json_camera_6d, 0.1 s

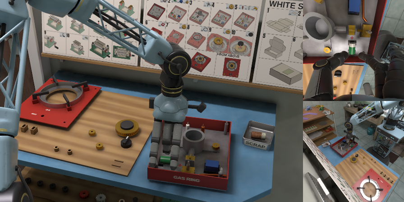R 54 133 1194, -2 89 46, -20 45 -87, 29, tips 0 -28 176, 30 106 171, 0 25 177, -30 109 170. Camera 857, 0 -84 -55
{"arm": {"position": [0.054, 0.133, 1.194], "rotation": [0.980, 0.111, -0.165, -0.197, 0.446, -0.873], "gripper": 0.029, "thumb": [0.000, -0.028, 0.176], "index": [0.030, 0.106, 0.171], "middle": [0.000, 0.025, 0.177], "ring": [-0.030, 0.109, 0.170]}}

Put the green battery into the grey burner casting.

{"arm": {"position": [0.054, 0.115, 1.183], "rotation": [0.980, 0.112, -0.164, -0.197, 0.442, -0.875], "gripper": 0.033, "thumb": [0.000, -0.029, 0.175], "index": [0.030, 0.120, 0.160], "middle": [0.000, 0.027, 0.178], "ring": [-0.030, 0.117, 0.164]}}
